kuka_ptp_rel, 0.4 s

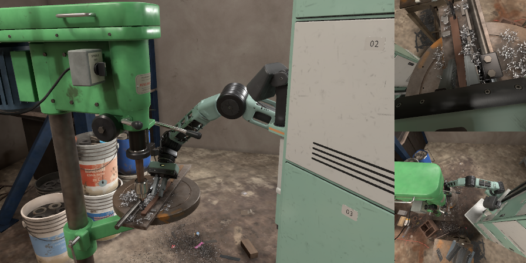R joints -51 62 -17 73 -111 -73 -132, 574 407 35, -53 52 -67, 71 71 0, 17. Torso joints 579. Camera -431 758 627, 84 -44 -31, -47 -88 -2

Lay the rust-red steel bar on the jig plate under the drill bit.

GRIP(0.0)
